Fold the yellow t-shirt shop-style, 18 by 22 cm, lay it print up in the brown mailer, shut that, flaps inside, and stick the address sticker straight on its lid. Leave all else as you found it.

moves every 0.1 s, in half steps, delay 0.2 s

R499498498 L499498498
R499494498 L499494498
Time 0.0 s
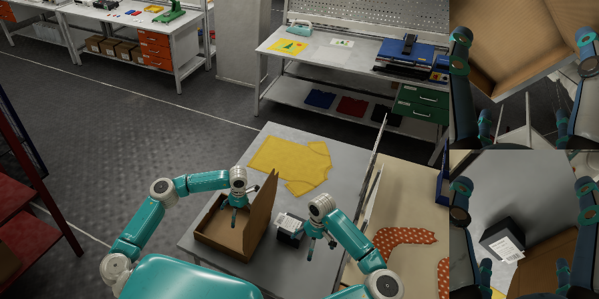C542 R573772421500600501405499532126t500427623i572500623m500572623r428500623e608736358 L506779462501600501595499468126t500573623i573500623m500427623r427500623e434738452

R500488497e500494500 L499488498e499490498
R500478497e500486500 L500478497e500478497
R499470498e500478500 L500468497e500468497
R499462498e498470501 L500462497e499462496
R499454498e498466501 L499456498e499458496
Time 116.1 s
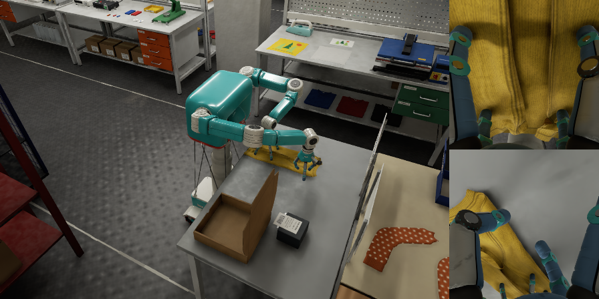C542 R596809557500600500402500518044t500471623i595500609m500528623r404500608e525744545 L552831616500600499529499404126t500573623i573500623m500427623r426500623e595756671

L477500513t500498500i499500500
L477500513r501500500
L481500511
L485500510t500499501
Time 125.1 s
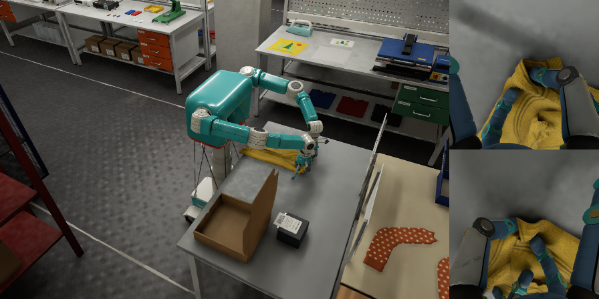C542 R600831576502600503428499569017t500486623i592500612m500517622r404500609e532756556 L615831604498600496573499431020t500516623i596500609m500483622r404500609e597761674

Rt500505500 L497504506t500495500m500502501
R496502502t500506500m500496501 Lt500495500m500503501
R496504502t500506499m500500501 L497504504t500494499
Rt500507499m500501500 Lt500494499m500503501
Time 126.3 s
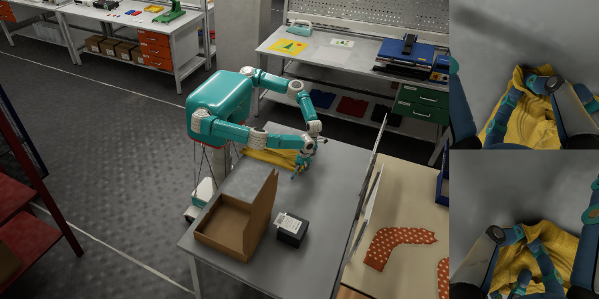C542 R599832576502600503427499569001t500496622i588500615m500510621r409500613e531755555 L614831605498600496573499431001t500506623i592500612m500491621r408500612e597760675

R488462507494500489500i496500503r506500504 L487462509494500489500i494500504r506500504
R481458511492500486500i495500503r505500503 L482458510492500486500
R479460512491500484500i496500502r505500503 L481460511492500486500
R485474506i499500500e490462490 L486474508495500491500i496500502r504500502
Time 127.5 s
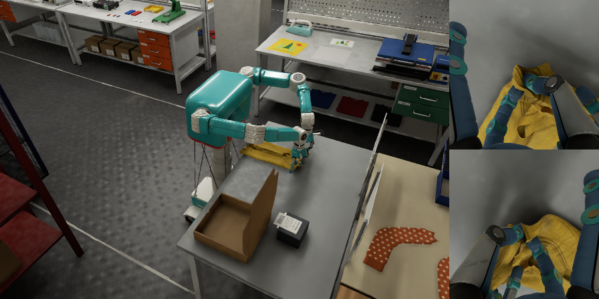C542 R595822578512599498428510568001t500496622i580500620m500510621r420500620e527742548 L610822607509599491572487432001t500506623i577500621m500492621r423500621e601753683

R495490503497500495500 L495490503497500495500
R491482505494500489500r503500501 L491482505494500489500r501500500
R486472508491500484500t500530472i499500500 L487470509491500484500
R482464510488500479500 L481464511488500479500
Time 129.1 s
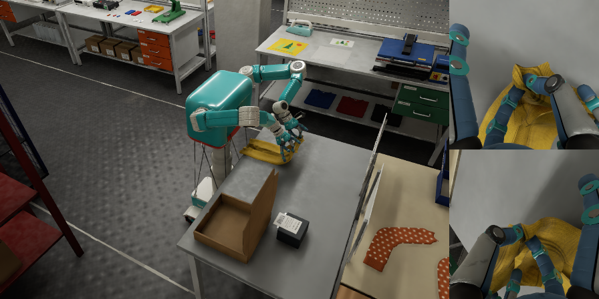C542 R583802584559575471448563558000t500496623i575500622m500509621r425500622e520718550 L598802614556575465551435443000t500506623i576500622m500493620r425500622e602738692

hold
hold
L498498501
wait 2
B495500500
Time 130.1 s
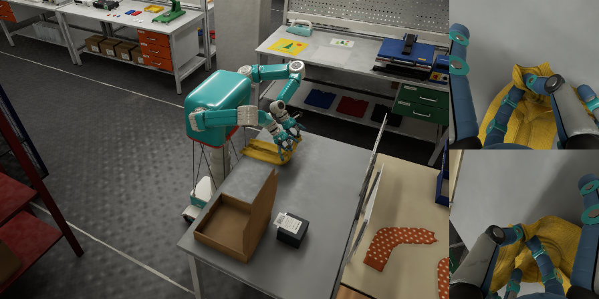C542 R577802587560575471448564557000t500496623i575500622m500509621r425500622e513718553 L592802617557575465551435444000t500506623i576500622m500493620r425500622e595738695

B443500499
B443500499
B447500499
B455500499
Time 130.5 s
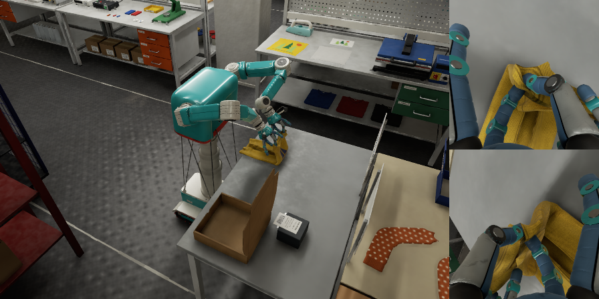C542 R555801599561574471449564557000t500496623i575500622m500509621r425500622e493718565 L571802629557574465550434444000t500506623i576500622m500493620r425500622e575738707

B467500499
B482500499
hold
hold
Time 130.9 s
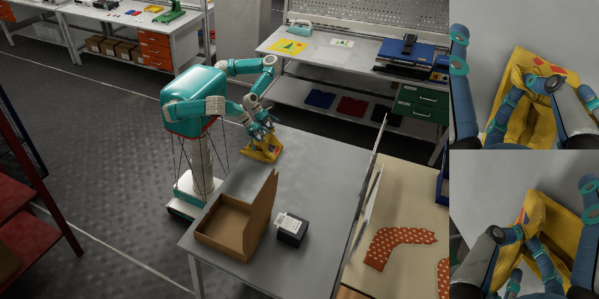C542 R543801606561574471449564557000t500496623i575500622m500509621r425500622e481718571 L558801636557574465550434444000t500506623i576500622m500493620r425500622e562738713

hold
hold
hold
hold
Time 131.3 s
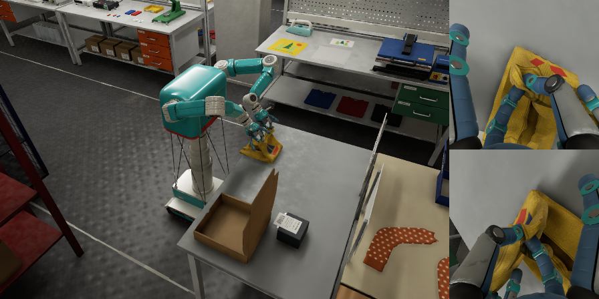C542 R543802606560574471449564557000t500496623i575500622m500509621r425500622e480718572 L558802635557574465550434444000t500506623i576500622m500493620r425500622e562738713

hold
hold
hold
hold
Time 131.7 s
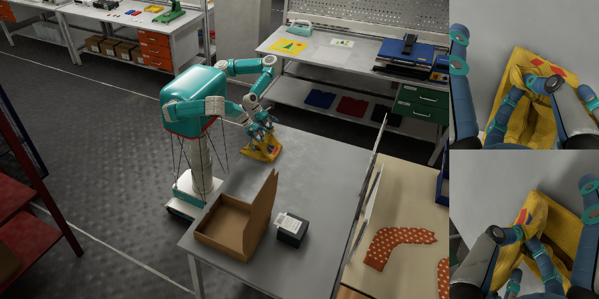C542 R543802606560574471449564557000t500496623i575500622m500509621r425500622e480718571 L558802635557574465550435444000t500506623i576500622m500493620r425500622e562738713

hold
R500498500 L500498500 B499500500
R504496498 L504498498 B497500500
R505496497 L505496497 B495500500
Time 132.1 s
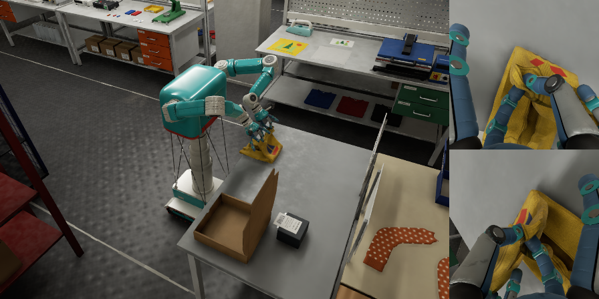C542 R543802606560574471449564557000t500496623i575500622m500509621r425500622e480718571 L559802635557574465550435444000t500506623i576500622m500493620r425500622e562738713

R509496495 L509496495 B494500500
R512498493 L512496493 B493500500
R515498490 L514498492 B491500500
R515498490 L516498491 B490500500
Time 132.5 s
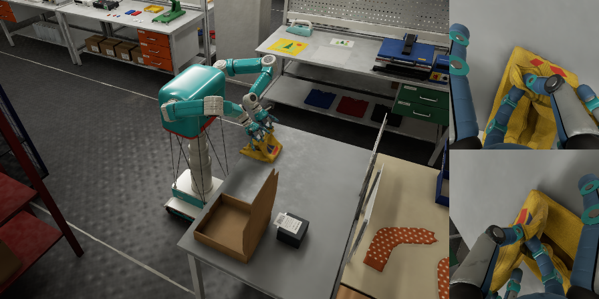C542 R543802606560574471449564557000t500496623i575500622m500509621r425500622e478719572 L559802635557574465550435444000t500506623i576500622m500493620r425500622e560738715

R516496491 L518496490 B488500500
R521496488 L521496488 B487500500
R523496487 L521498488 B486500500
R525498486e504504503 L523498487 B485500500
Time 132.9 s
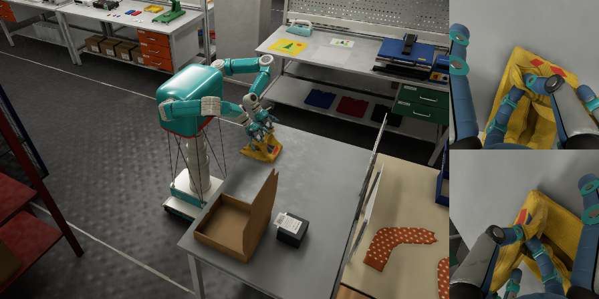C542 R543802606560574471449564557000t500496623i575500622m500509621r425500622e474720574 L559802635557574465550435444000t500506623i576500622m500493620r425500622e556739717

R525498486e505504504 L525498486 B485500500
R525496486e504504503 L526496486 B485500500
R525498484 L528498485 B483500500
R525498484 L526498486 B483500500
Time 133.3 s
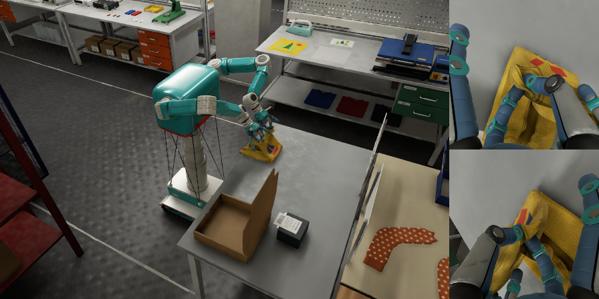C542 R543802606560574471449564557000t500496623i575500622m500509621r425500622e469721578 L559802635557574465550435444000t500506623i576500622m500493620r425500622e550739719

R526496486 L525496486 B484500500
R528496485 L528496485 B484500500
R526498486 L528498485e497496490 B484500500
R524496485 L525496486e497496490 B484500500
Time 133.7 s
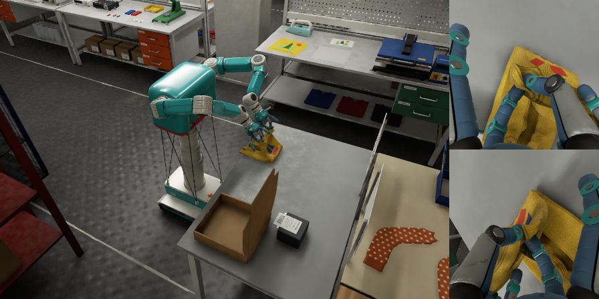C542 R543802606560574471449564557000t500496623i575500622m500509621r425500622e464723581 L559802635557574465550435444000t500506623i576500622m500493620r425500622e543741722

R524496485 L523494487 B485500500
R523498487 L523498487 B486500500
R521498488 L523500487 B486500500
R519496489 L519498489 B487500500
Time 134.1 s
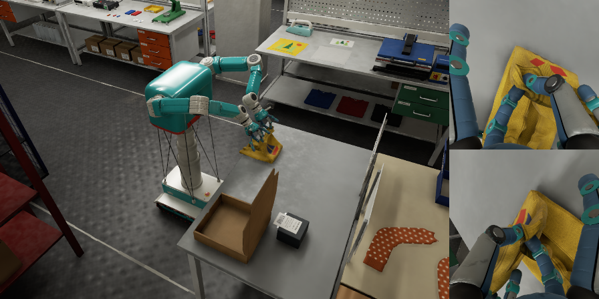C542 R543802606560574471449564557000t500496623i575500622m500509621r425500622e459726584 L558802635557574465550435444000t500506623i576500622m500493620r425500622e537740723

R516496491 L516494491 B489500500
R516498491 L516496491 B491500500
R514498492 L514498492 B492500500
R511496494 L509498495 B493500500
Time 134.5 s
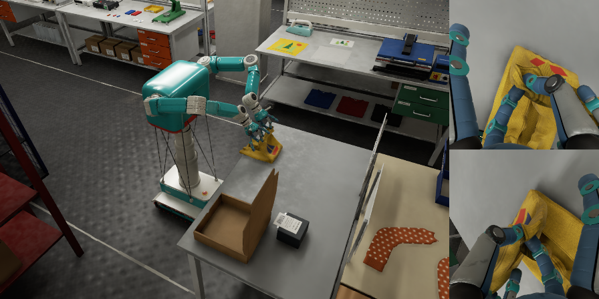C542 R543802606561574471449564557000t500496623i575500622m500509621r425500622e456728587 L558802635557574465550435444000t500506623i576500622m500493620r425500622e533742724

R505494497 L505496497 B495500500
R504496498 L504496498 B497500500
hold
hold
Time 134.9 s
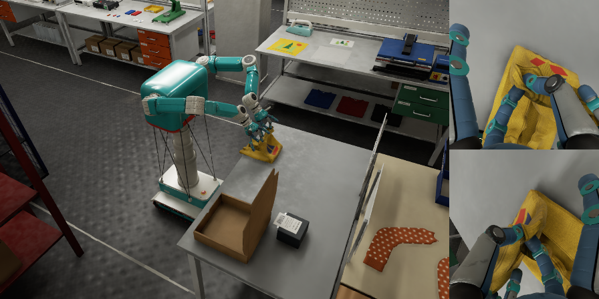C542 R543801606561574471449564557000t500496623i575500622m500509621r425500622e454728589 L558802635557574465550435444000t500506623i576500622m500493620r425500622e530742724

hold
hold
hold
hold
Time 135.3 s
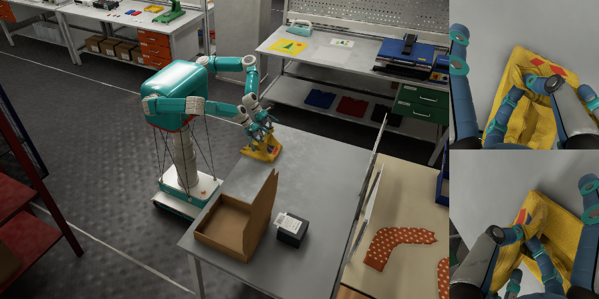C542 R543802606561574471449564557000t500496623i575500622m500509621r425500622e454729589 L558802635557574465550435444000t500506623i576500622m500493620r425500622e530742724

R495502503 L495502503
R489508506 L489506506
R483512507 L484512509
R482514508 L482516510
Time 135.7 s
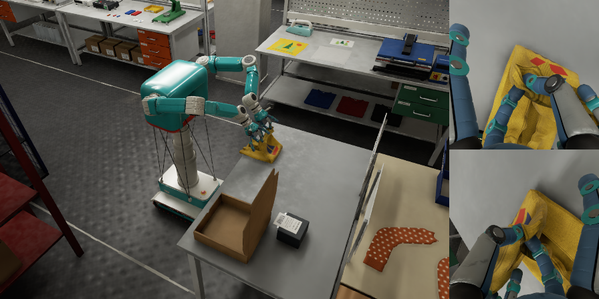C542 R542803607561574471449564557000t500496623i575500622m500509621r425500622e454729589 L557803636557574465550435444000t500506623i576500622m500493620r425500622e531742724

R480518509 L481518511
R478522510 L479520512
R478522510 L479522512
R478522510 L476522511
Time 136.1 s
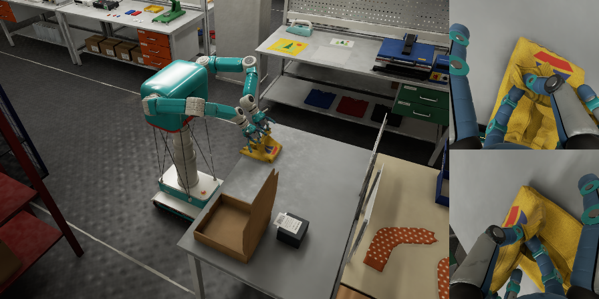C542 R538807608561574471449564557000t500496623i575500622m500509621r425500622e454730588 L554807638557574465550434444000t500506623i576500622m500493620r425500622e531745725

R479522512502500504500 L476522511502500504500
R479522512503500505500 L478522510503500505500
R477522513504500507500 L478522510504500507500
R478522510505500509500e500502500 L478520510505500509500
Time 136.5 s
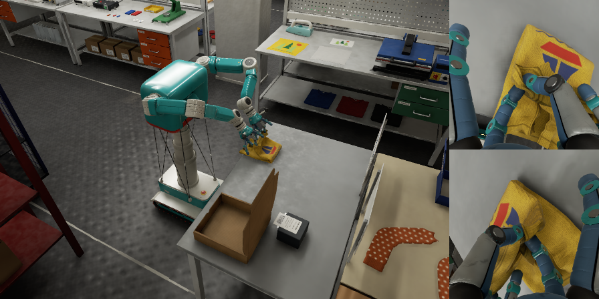C542 R534813610559576472447562558000t500496623i575500622m500509621r425500622e455732587 L549813640556576466552436443000t500506623i576500622m500493620r425500622e531747725

R480520509505500509500 L479520512506500511500
R481520511506500511500 L481522511506500511500
R481520511507500512500 L482522510506500511500
R484520509507500512500 L484518509507500512500
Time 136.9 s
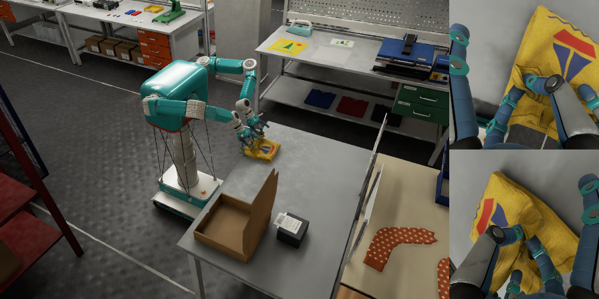C542 R529818613554581475443556560000t500496623i575500622m500509621r425500622e455734587 L545818642550581469556442441000t500506623i576500622m500493620r425500622e532750725

R488516507507500512500 L488514507507500512500e498500492
R489510506506500511500 L489510506506500511500
hold
R496500502
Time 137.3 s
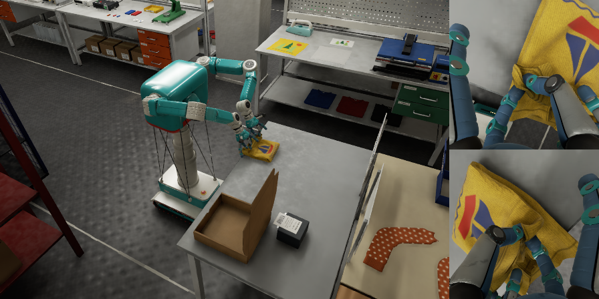C542 R527822614546586479439548563000t500496623i575500622m500509621r425500622e455735587 L542822643543586473561450438000t500506623i576500622m500493620r425500622e531750725

L498498501
hold
hold
hold
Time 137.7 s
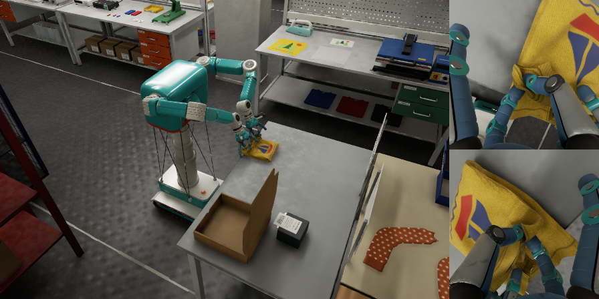C542 R526823614546586479438548563000t500496623i575500622m500509621r425500622e455736587 L542823643542586473561451438000t500506623i576500622m500493620r425500622e531750725

R498496501501500502500t500526476i502500499m500465468r498500499 L498496501501500502500t500474477i501500499m500532470r498500499
R498496501503500505500t500506491i510500495m500486489r490500495 L498496501503500505500t500493492i509500495m500512490r491500495
R496496502505500509500t500480500i513500493m500515501r483500490 L496496502504500507500t500520500i516500490m500483502r486500492
R496496502505500509500t500470501i516500490m500528503r486500491 L496494502505500509500t500526501i515500491m500471504r484500490
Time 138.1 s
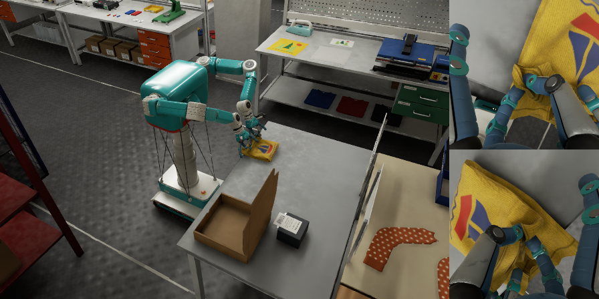C542 R526823614544587480437546563001t500494622i578500620m500509620r422500621e455736586 L542823644541587474562452437000t500507622i578500621m500493620r423500621e531750725

R496494500506500511500t500468501i513500491m500533504r490500493 L496494502506500511500t500531501i511500492m500466504r486500490
R498494501506500511500t500482500i509500493m500521502r493500494 L498494501507500512500t500518500i508500494m500479502
R500496500506500511500t500494500m500508500 L498496501507500512500t500507500m500492500
R498496501507500512500t500501500m500501500 L500494500506500511500t500499500
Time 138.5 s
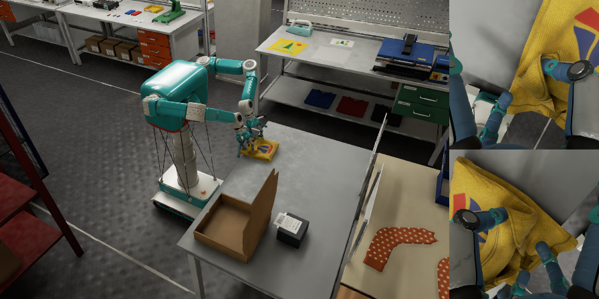C542 R526822614538591484434539565060t500463623i595500610m500536623r406500611e455736586 L541822644534591478565460435059t500537623i593500612m500464623r406500610e531750724

R498494501507500512500i502500498r497500497 L500494500506500511500
R500494500507500512500t500501500r498500498 L500494500507500512500t500499500
R500494500507500512500 L500494500507500512500
R500494500506500511500 L500494500507500512500
